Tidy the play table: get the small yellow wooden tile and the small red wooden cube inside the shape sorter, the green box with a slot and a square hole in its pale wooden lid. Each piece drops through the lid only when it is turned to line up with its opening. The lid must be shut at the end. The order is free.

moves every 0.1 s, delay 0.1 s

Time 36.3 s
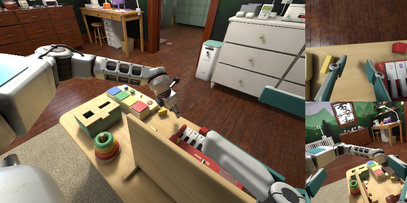C540 R530532283437507578578508562144e616588195 L529626379537590524554501416050e424547352

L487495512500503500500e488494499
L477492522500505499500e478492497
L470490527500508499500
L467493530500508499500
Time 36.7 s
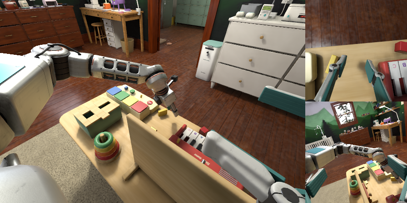C540 R530532283437507578578508562144e616588195 L526625382537590523552501415050e421546352

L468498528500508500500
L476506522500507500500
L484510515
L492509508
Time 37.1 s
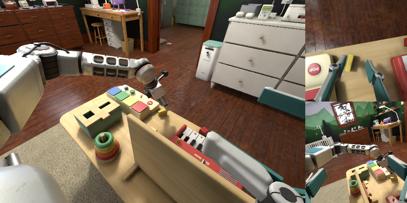C540 R530532283437507578578508562144e616589195 L517624390539590520545500411050e413546350

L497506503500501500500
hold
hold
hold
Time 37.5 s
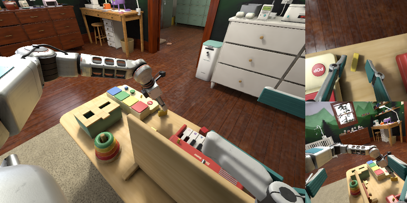C540 R530532283437507578578508562144e616588195 L514627393540590519542500409050e412547350

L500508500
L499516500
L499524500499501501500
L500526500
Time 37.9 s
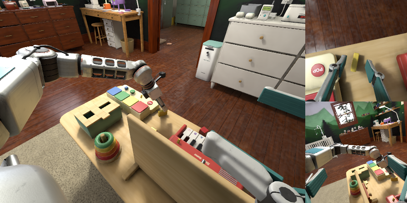C540 R530532283437507578578508562144e616589195 L514628393540590519542500409050e412547350

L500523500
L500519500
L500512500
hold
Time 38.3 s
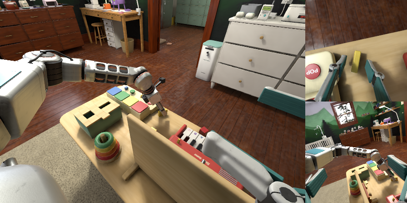C540 R530532283437507578578508562144e616588195 L513636393540590518541500409050e414551350

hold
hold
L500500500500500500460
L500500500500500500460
